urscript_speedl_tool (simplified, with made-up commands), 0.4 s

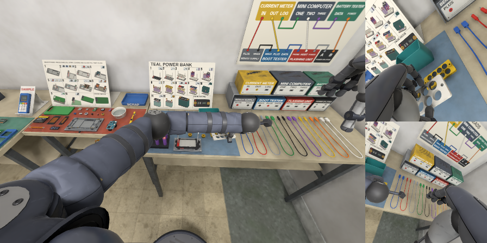R 316 181 223, 0 100 0, 34 0 94, 96, tips 15 -12 123, 21 106 124, 4 106 125, -13 107 122, -28 104 102. L 209 534 431, -7 100 -1, 14 0 -99, 27, tips 16 -18 107, 16 -76 108, 6 -44 64, -10 -41 57, -22 -41 52. Base. Camera 621, 0 71 70, 100 0 0

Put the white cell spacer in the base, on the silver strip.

right: speedl(in_tool([0.000, 0.000, 0.000, 0.00, 0.00, 0.00]), a=5)
right: rq_move(0)
right: set_thumb([0.000, 0.000, 0.000])
right: set_index([0.000, 0.000, 0.000])
right: set_middle([0.000, 0.000, 0.000])
right: set_ring([0.000, 0.000, 0.000])
right: set_little([0.000, 0.000, 0.000])
left: speedl(in_tool([-0.168, -0.021, -0.070, 0.02, 0.04, 0.18]), a=5)
left: rq_move(223)
left: set_thumb([0.000, 0.000, 0.000])
left: set_index([0.000, 0.000, 0.000])
left: set_middle([0.000, -0.002, -0.004])
left: set_ring([-0.002, -0.002, -0.003])
left: set_little([0.000, 0.000, 0.000])
set_base([0.000, 0.000, 0.000])
